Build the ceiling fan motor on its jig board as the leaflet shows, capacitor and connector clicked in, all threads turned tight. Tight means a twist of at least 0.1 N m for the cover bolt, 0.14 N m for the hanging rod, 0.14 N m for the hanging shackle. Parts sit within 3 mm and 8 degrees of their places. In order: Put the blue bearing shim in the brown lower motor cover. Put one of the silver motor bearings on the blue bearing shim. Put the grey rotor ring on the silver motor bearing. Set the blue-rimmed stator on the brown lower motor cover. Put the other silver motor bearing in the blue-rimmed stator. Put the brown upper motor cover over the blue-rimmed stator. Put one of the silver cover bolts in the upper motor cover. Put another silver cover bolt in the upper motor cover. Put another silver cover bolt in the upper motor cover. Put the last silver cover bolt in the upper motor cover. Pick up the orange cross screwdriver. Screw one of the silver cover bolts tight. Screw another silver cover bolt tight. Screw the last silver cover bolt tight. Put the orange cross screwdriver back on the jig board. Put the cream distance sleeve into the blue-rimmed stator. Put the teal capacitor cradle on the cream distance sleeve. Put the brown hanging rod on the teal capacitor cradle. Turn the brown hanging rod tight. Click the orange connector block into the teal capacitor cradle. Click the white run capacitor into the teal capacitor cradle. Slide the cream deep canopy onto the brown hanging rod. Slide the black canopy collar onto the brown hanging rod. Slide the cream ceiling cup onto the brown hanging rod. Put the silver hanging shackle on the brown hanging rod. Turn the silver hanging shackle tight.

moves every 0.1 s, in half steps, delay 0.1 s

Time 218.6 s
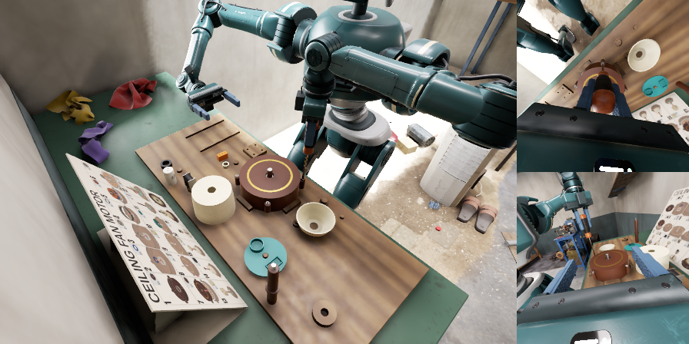C545 R474617433564500423423500436100e457579537 L532612392499600500476500403029e589561341

L502490498500494498500
L500488500500458498500
L500492500500418498500e504476508
L500500500500396500500e508474508
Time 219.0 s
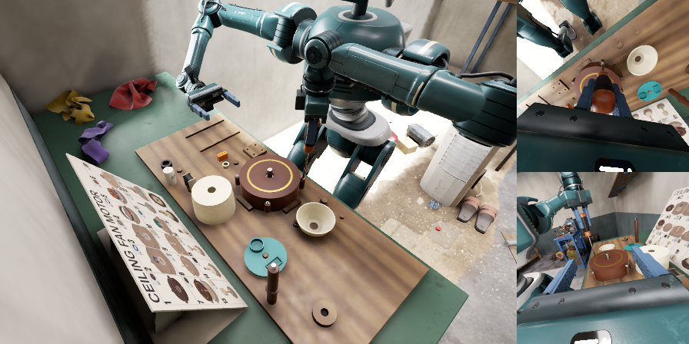C545 R474617433564500423423500436100e457579537 L532610392500600500496500400029e589560342

L500500500500390500500
L500500500502390500500e508476510
L500500500502392500500
L500498500502390500500
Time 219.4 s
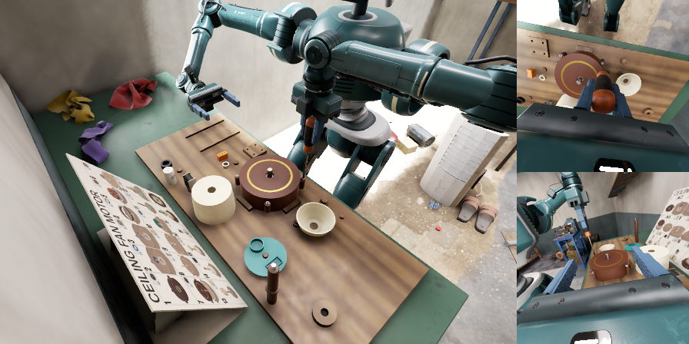C545 R474617433564500423423500436100e457579537 L532611392500600500567500426029e590555343

L500500500502390500500e506474512
L500500500502392500500
L500500502500390498500
L500500502500390498500e504474514
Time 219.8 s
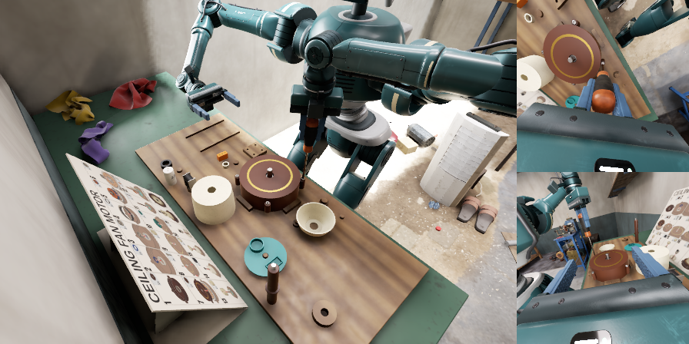C545 R474617433564500423423500436100e457579537 L532611392500600500600500496029e592550346

L500500500502390500500
L500498500502390500500e510472516
L500500500502390500500
L498500500500390500500e506468520
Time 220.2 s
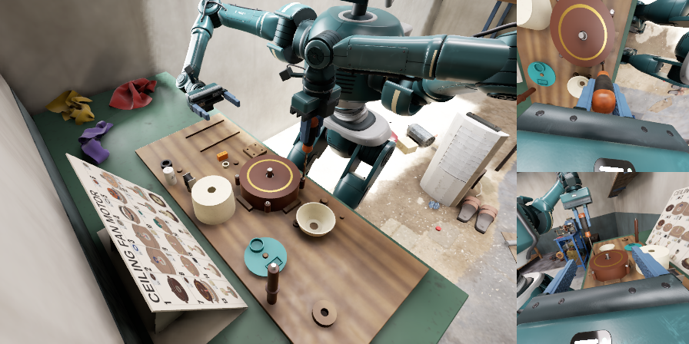C545 R474617433564500423423500436100e457579537 L532611392500600500573499568029e593545348

L500500500500390500500
L500498500502390498500e506468524
L500500500502392498500
L498500500502390500500
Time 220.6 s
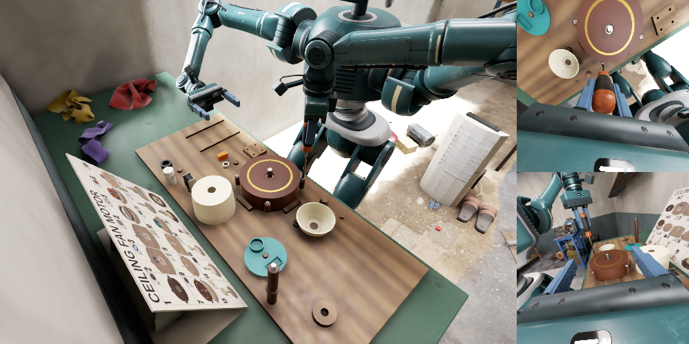C545 R474617433564500423423500436100e457580537 L532611392500600501503499600029e594538353

L500500502500390500500e506464530
L500500500500390500500
L500500500502390498500e502478520
L500500500502390500500e500496502
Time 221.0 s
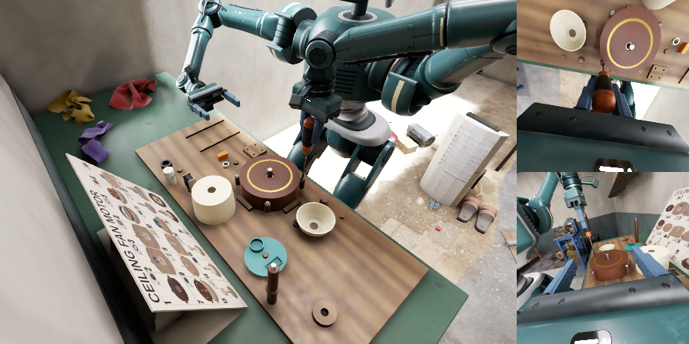C545 R474617433564500423423500436100e457580537 L532611392500600500430500572029e595531359

L500502500502398500500e500498500
L500506500500438500500
L500512500500488498500
L500510500500544500500
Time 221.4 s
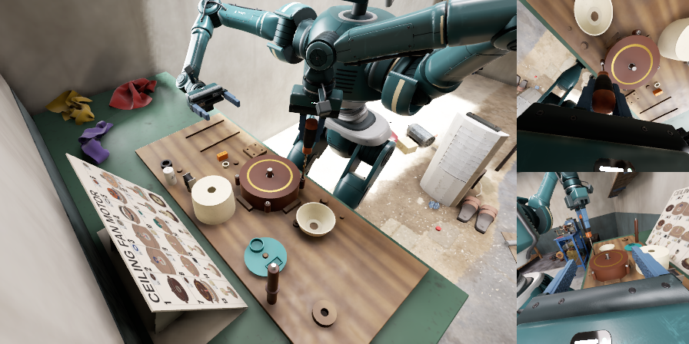C545 R474617433564500423423500436100e457579537 L532612392500600500403500524029e595530360

L500506500500584502500
L500506500500606502500
L500506500500610502500
L500506500500612500500e496534474
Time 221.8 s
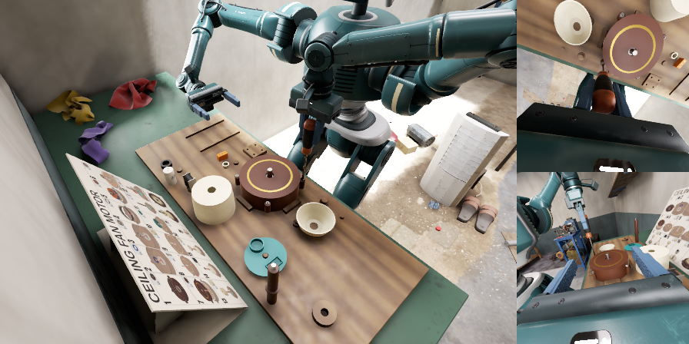C545 R474617433564500423423500436100e457579537 L532612392500600500432500573029e594535355

L500506498500612500500
L502506500500612502500
L502508498500610502500e496530480
L502508500498612500500
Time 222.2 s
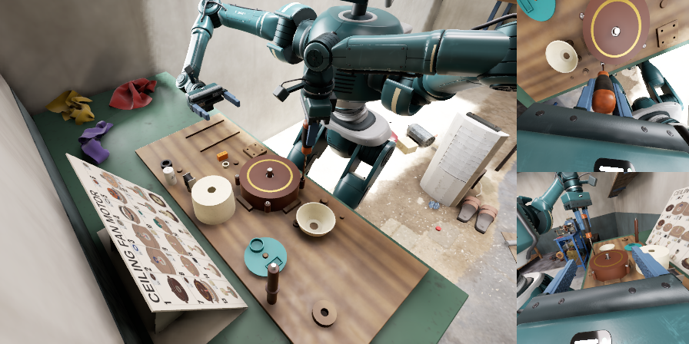C545 R474617433564500423423500436100e457580537 L532612392500600500504500600029e593542350

L500508500498610500500
L500508498498610500500
L502508498500610500500e496530484
L502508498500610500500e496526488
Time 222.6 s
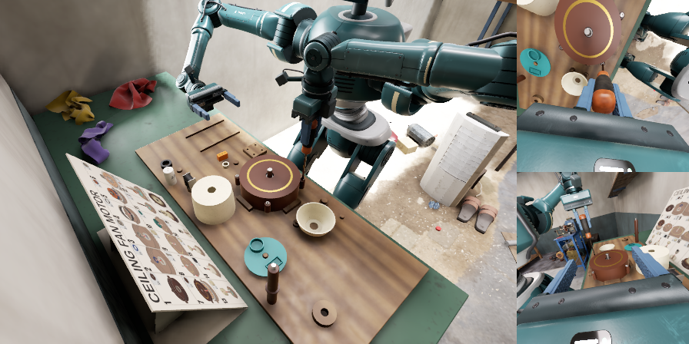C545 R474617433564500423423500436100e457579537 L532612392500600500573500568029e592548347

L502508498498612500500e494526488
L500508498498612500500e492526488
L500508498498612500500e492526488
L500508498498612500500e492526490
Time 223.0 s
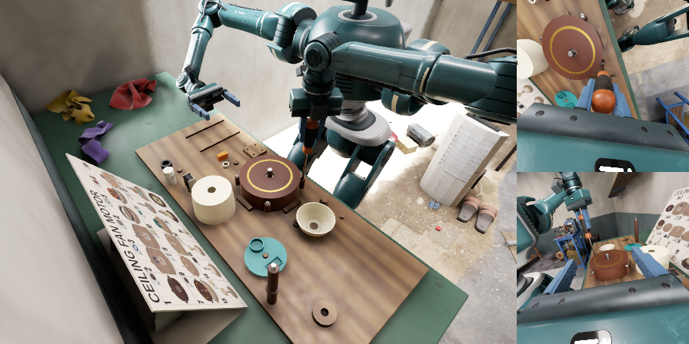C545 R474617433564500423423500436100e457579537 L532612392500600500600500496029e591552344

L502508498498612500500e494526490
L502508498498610500500e494526490
L502508498498610500500e494524492
L500508498498610500500e494524492
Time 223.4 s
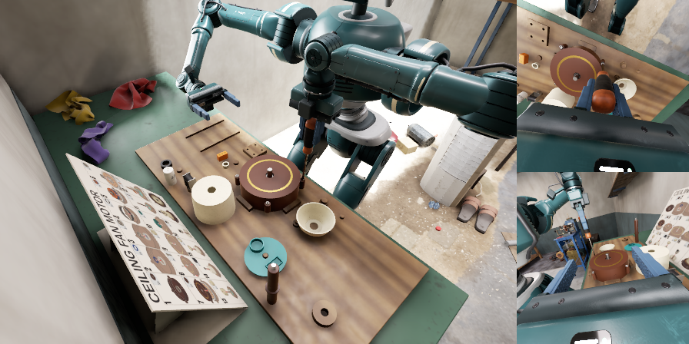C545 R474617433564500423423500436100e457579537 L532612392499600500568500427029e590557343

L500508498498612500500e492526492
L500508498498612500500e492526492
L502508498498604500500e494522494
L502508498498568500500
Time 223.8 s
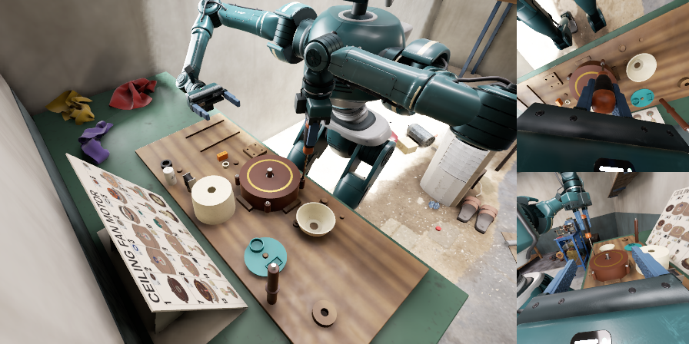C545 R474617433564500423423500436100e457579537 L532612392499600500496500400029e588562341

hold
hold
hold
L500498498500502498500
L500490498500496498500
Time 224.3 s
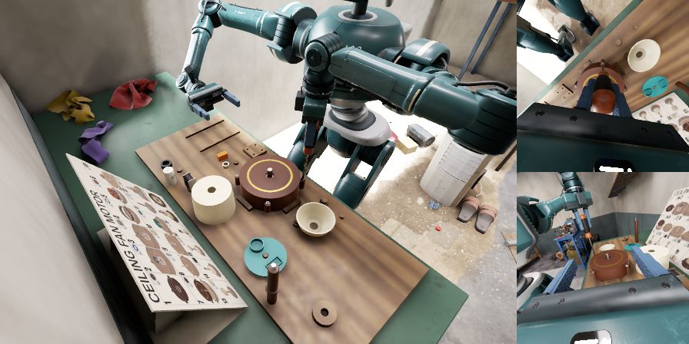C545 R474617433564500423423500436100e457579537 L532612392499600500477500403029e588563341

L502488500500460498500
L502494500500418500500e506478508
L500498500500394500500
L498500500500390500500
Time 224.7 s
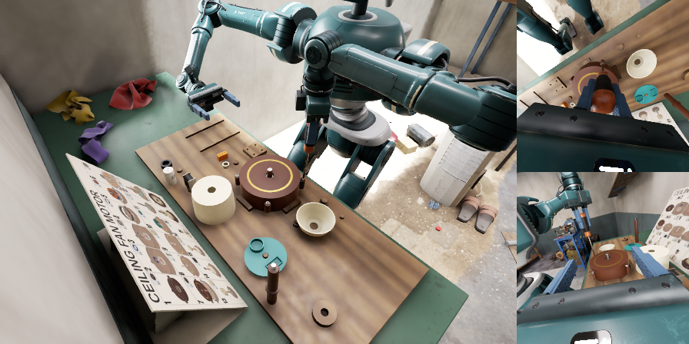C545 R474617433564500423423500436100e457579537 L532611392500600500505500400029e588561341

L498500500502392500500e506476508
L500500500502390500500
L502500500502390500500
L500500500502390500500e508476510
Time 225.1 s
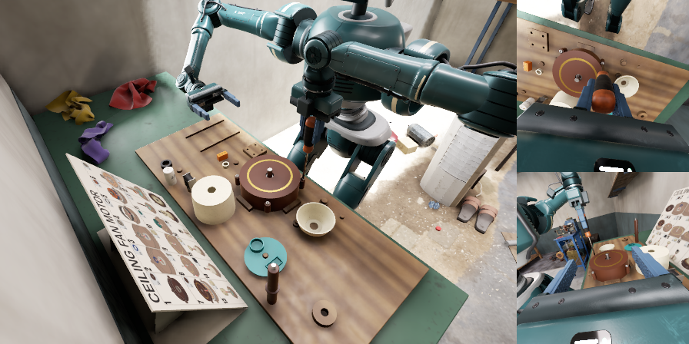C545 R474617433564500423423500436100e457579537 L532611392500600500574500433029e590556343

L500500500502392500500
L500498500500392498500
L500500500500390498500e504474512
L498500500502390500500
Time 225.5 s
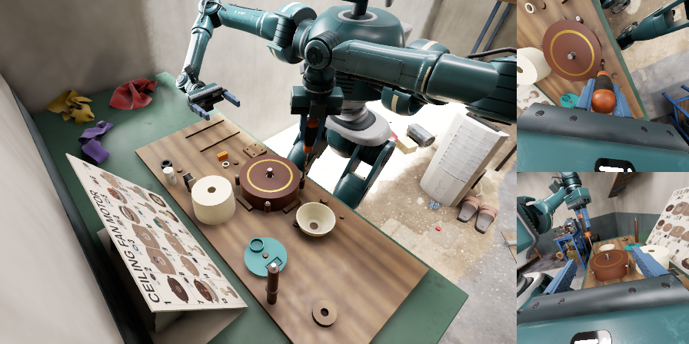C545 R474617433564500423423500436100e457579537 L532611392500600500600500506029e591552345

L500500500502392500500e508472516
L500500500502390500500
L500498502500392500500
L500500502500390500500e506472518
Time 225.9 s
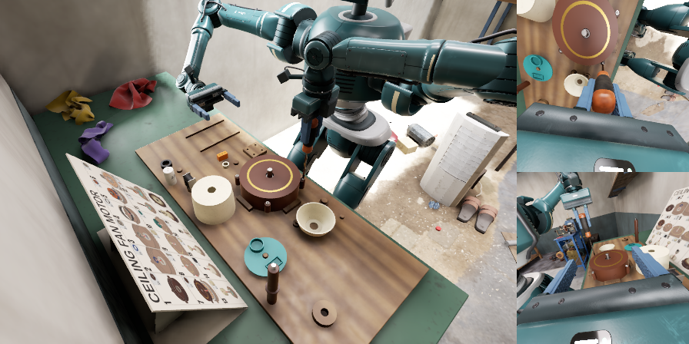C545 R474617433564500423423500436100e457579537 L532611392500600500566499575029e593546348

L500500500502390498500
L500500500502390500500
L500498500502390500500e506466524
L500500500500392500500
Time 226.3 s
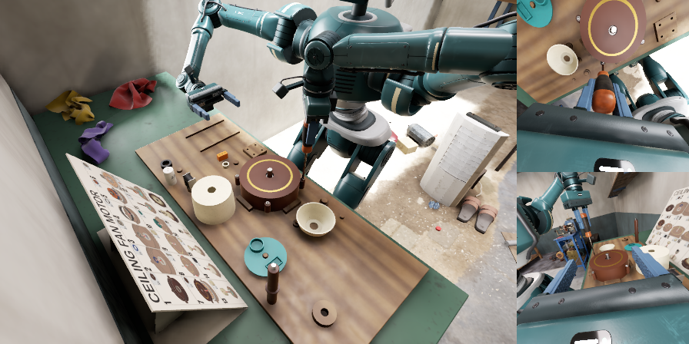C545 R474617433564500423423500436100e457580537 L532611392500600501492499600029e594541351

L498500500500392498500
L500500500502390498500e504468528
L500498500502390500500
L500500500500398500500e502482516
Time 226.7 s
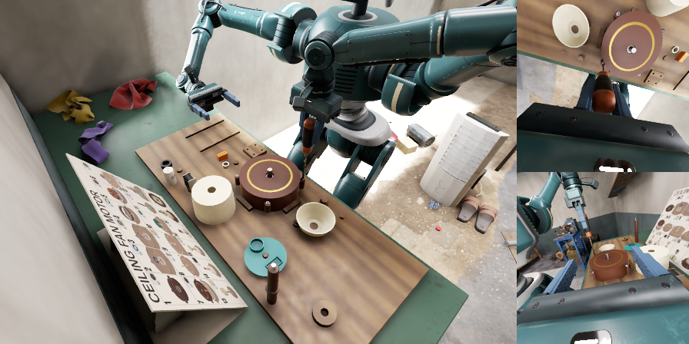C545 R474617433564500423423500436100e457579537 L532611392500600500424500565029e595533357

L500508500500438500500
L500514500502488500500
L500510500500544500500
L500506500498586500500
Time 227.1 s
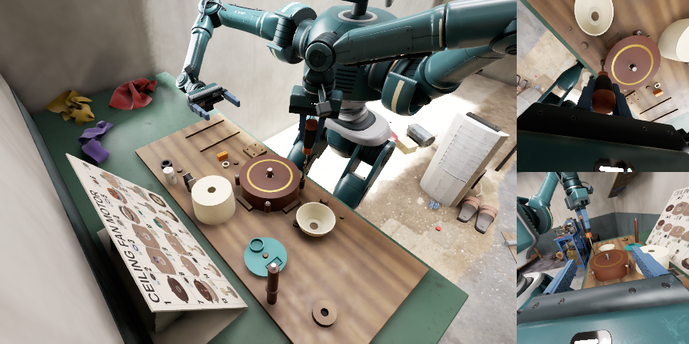C545 R474617433564500423423500436100e457579537 L532612392500600500403500525029e595532358

L500506500500606500500
L500506498500610500500
L502506498500612500500
L502506498500610500500e496532478
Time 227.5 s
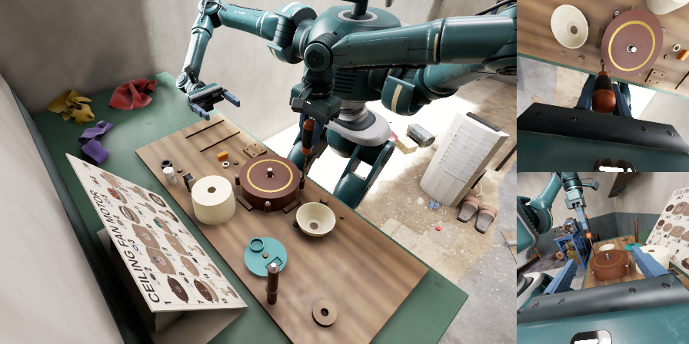C545 R474617433564500423423500436100e457579537 L532612392500600500440500580029e594538353

L502506500498612500500
L502506500498612500500
L502508498500610500500e494530482
L502508498500610500500e496528484
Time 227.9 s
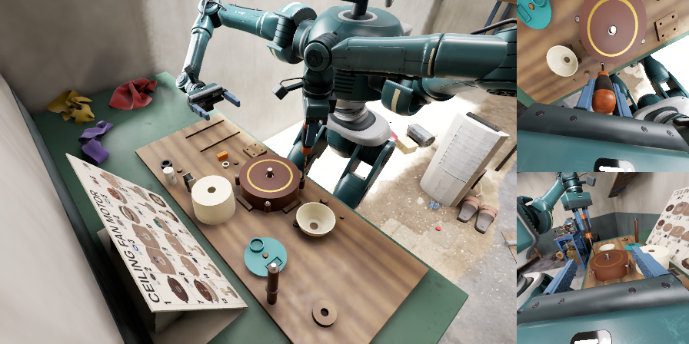C545 R474617433564500423423500436100e457579537 L532612392500600500514500599029e592544349

L502508498498610500500e494528486
L502508498498610500500e492528486
L500508498498610500500e492528486
L500508498498612500500e490528488
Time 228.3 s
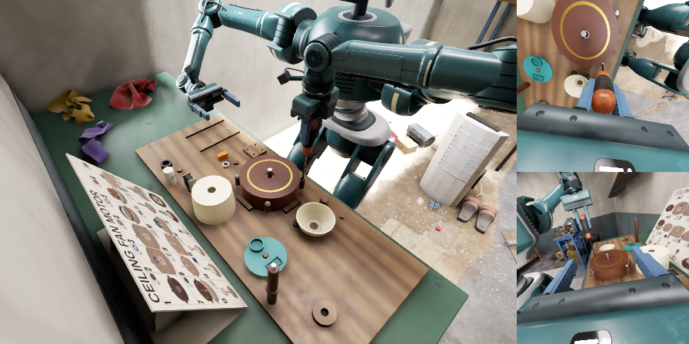C545 R474617433564500423423500436100e457579537 L532612392500600500580500560029e592550346

L500508498498612500500e492528488
L502508498498612500500e494526490
L502508498498610500500e494526490
L502508498498610500500e494526490
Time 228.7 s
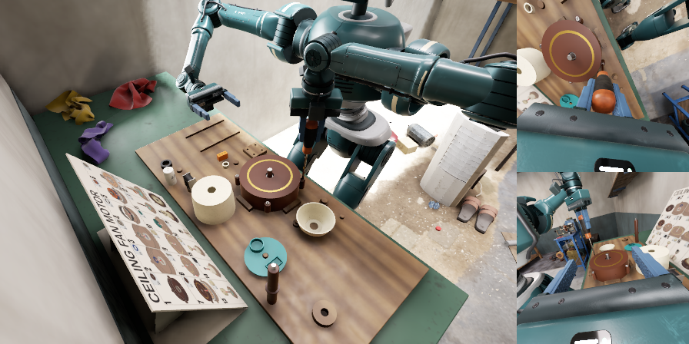C545 R474617433564500423423500436100e457579537 L532612392500600500599500486029e590554344

L500508498498610500500e494524490
L500508498498612500500e494522492
L500508498498612500500
L500508498498612500500
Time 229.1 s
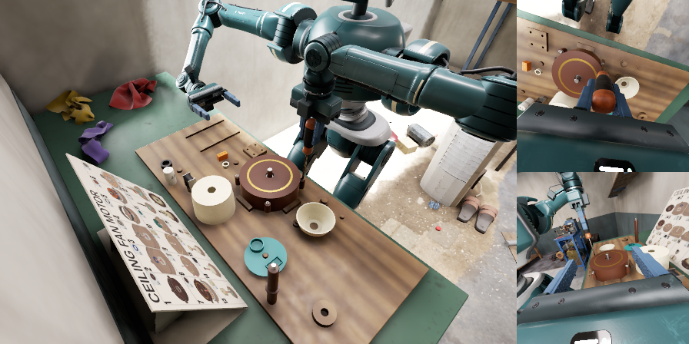C545 R474617433564500423423500436100e457579537 L532612392500600500561500420029e589559342

L500508498498610500500
L502508498500604500500e496522494
L502508498500568500500e500512496
L502508498500528500500
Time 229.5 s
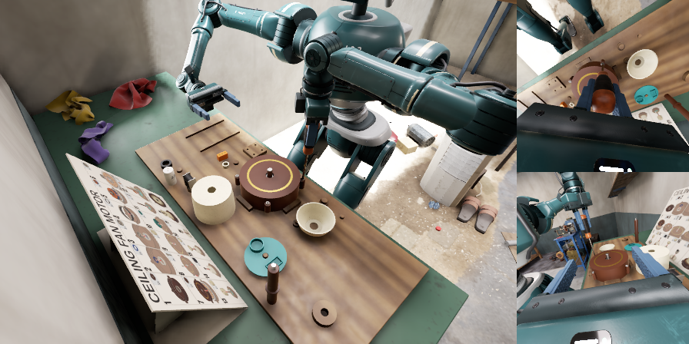C545 R474617433564500423423500436100e457579537 L532612392499600500488500401029e588564341

hold
hold
L500498500500502498500
L500490500500496498500
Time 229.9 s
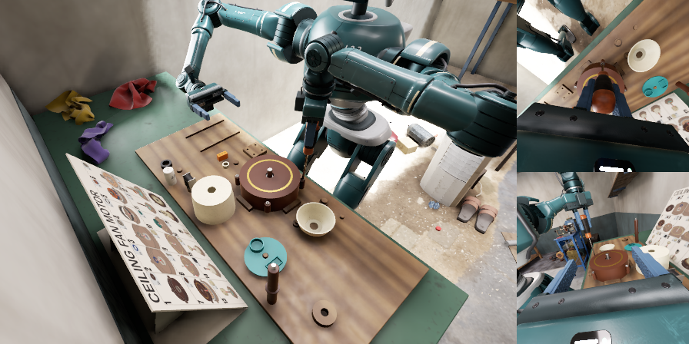C545 R474617433564500423423500436100e457579537 L532612392499600500477500403029e588564341

L500488500500460498500
L502494500500418500500e508480506
L500500498500394500500
L500498498502392500500
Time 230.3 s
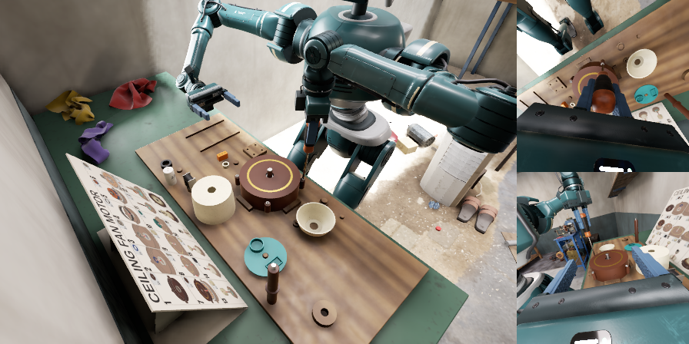C545 R474617433564500423423500436100e457579537 L532611392500600500505500400029e588562341

L500498500502390500500e508478506
L500500500502390500500
L500500502500390500500e506472510
L500500500500392500500
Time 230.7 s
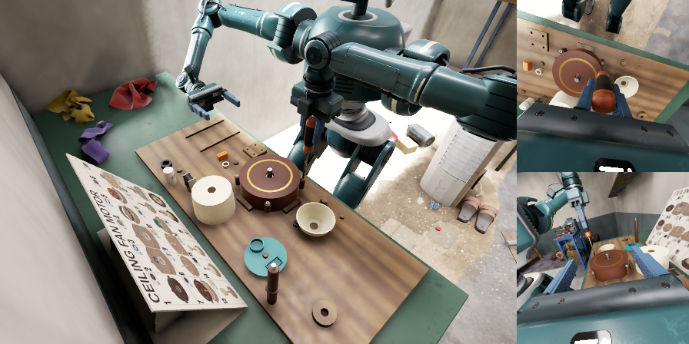C545 R474617433564500423423500436100e457579537 L532611392500600500575500434029e590557342

L500500500502390500500e508476510
L500500500502392500500
L500500500502390498500e506472512
L498500502502390498500
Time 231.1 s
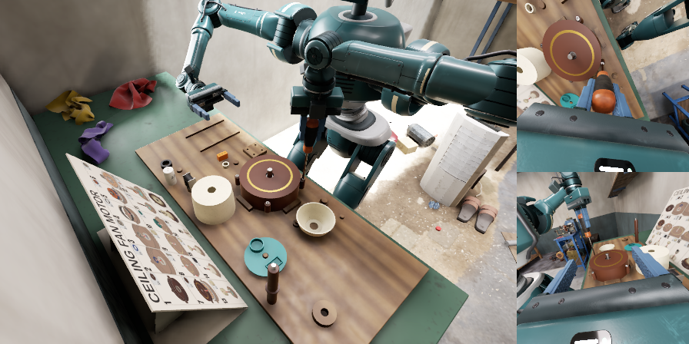C545 R474617433564500423423500436100e457579537 L532611392500600500600500506029e591553344

L498500500500390500500
L500500500500390500500e508474514
L502498500502392500500
L500498500502390500500
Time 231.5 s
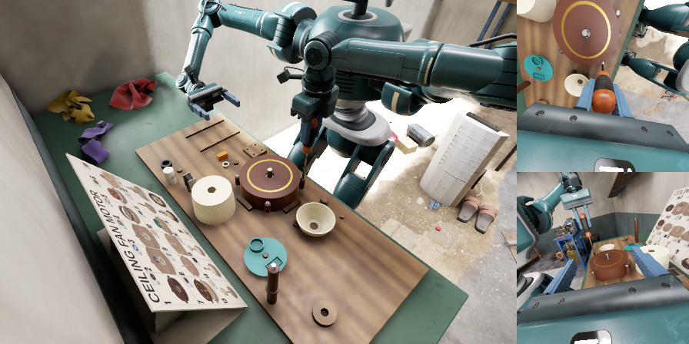C545 R474617433564500423423500436100e457579537 L532611392500600500566500575029e592547347

L498500500500392500500e506470518
L500500500500390498500
L500500502502390498500e506466522
L500500500502390500500
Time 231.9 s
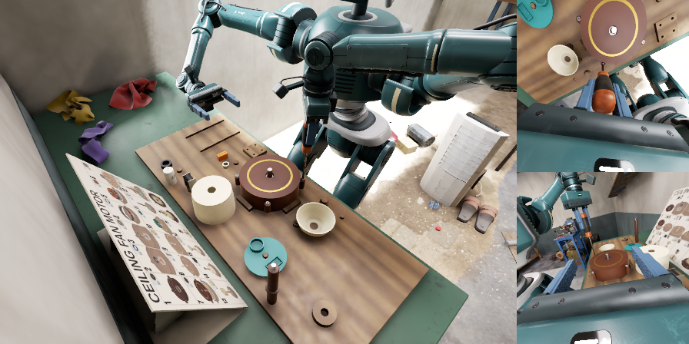C545 R474617433564500423423500436100e457579537 L532611392500600500493500600029e594541351

L500500500500390500500
L500500500500390500500e506468528
L500500500502392500500
L500500500502398500500
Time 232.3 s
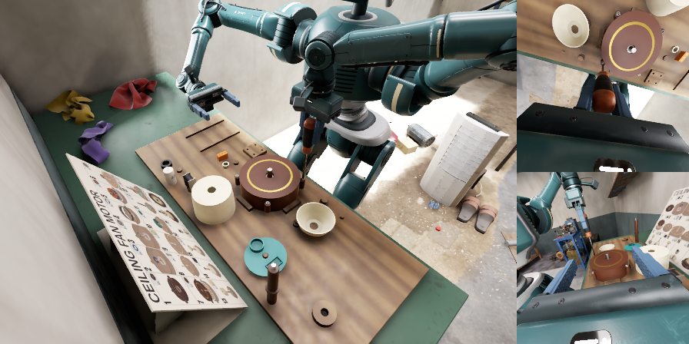C545 R474617433564500423423500436100e457579537 L532611392500600500424500565029e595535355

L500506500502438498500
L500512500500488500500
L500510500500544500500e494510490
L500506500498586500500
